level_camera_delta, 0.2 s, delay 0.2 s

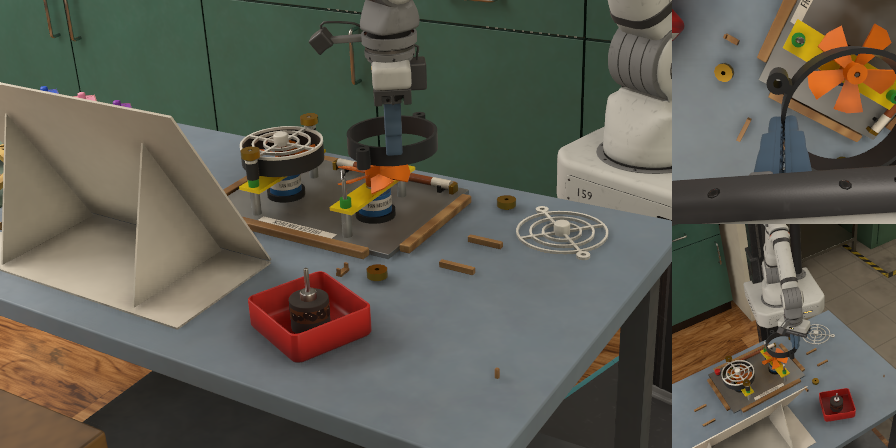R 38 549 1339, 0 100 -1, 1 1 100, 2. Base. Camera 699, -3 44 90, 100 7 0

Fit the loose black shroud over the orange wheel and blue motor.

R483502522500500500499 B500500500
